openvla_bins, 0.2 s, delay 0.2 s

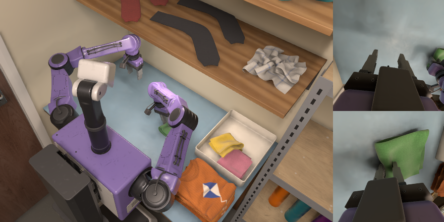R 7 63 1480, 24 78 57, 73 25 -64, 25. L -167 -196 1508, 0 61 80, 77 51 -39, 59. Base. Camera 1189, 4 -64 -76

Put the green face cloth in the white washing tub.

128 128 127 128 129 126 49 128 128 128 128 128 128 161 128 128 128
